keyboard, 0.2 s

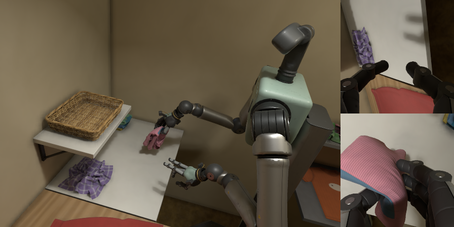R 42 826 1108, -54 83 12, -17 -25 96, 7, tips 0 -15 145, 23 8 147, 0 11 148, -23 8 146. L 145 876 782, -60 70 38, 58 71 -39, 24, tips 0 22 145, 23 -99 132, 0 -20 146, -23 -102 129. Base. Camera 1833, 7 53 84, 99 -13 0

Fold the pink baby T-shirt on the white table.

R> a6 r2 w6 k4 e7 j1 x7
